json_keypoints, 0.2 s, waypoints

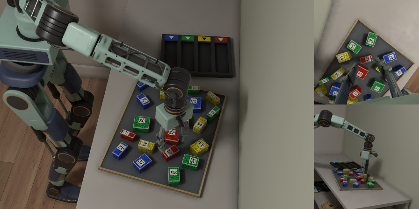R 542 -347 98, -1 0 -100, -75 -66 1, 62. Base. Camera 571 -1132 1288, -6 61 -79, 99 12 2
{"arm": {"points": [543.6, -346.6, 217.5, 572.8, -319.5, 97.1, 510.9, -373.6, 98.0]}, "base": [0.0, 0.0, 0.000]}

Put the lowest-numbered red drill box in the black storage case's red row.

{"arm": {"points": [544.1, -347.2, 205.7, 574.4, -320.7, 85.5, 512.5, -374.7, 86.0]}, "base": [-0.1, 0.2, 0.000]}
